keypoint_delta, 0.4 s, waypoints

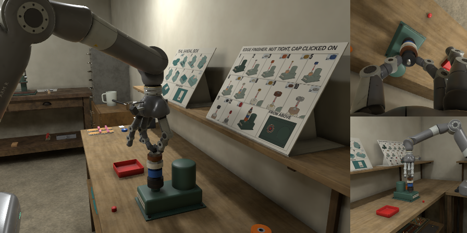R -72 308 889, 0 100 0, -77 0 64, 30, tips 0 -27 176, 30 95 176, 0 25 178, -30 94 176. Camera 543, 0 23 97, 100 0 0

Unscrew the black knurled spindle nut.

R501500501515499521483500477t500497500i500500500m500504500r500501500
